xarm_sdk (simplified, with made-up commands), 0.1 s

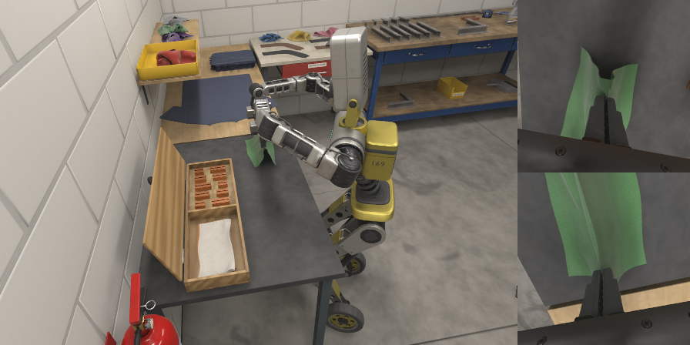R 496 -294 903, 0 0 -100, 92 39 0, 2. L 432 -138 915, 0 0 -100, 92 39 -1, 2. Base. Camera 59 1130 1793, 24 -75 -62, -96 -26 -5
right.set_servo_cartesian([496.3, -294.5, 903.1, -179.8, -0.1, 113.2])
right.set_gripper_position(16)
left.set_servo_cartesian([431.8, -138.1, 914.7, -179.7, 0.2, 113.0])
left.set_gripper_position(17)
base.move(0.0, 0.0, 0.0)

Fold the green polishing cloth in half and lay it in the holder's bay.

right.set_servo_cartesian([497.3, -294.5, 930.9, -179.7, 0.0, 113.2])
right.set_gripper_position(4)
left.set_servo_cartesian([432.2, -136.8, 945.3, -179.6, 0.0, 113.0])
left.set_gripper_position(24)
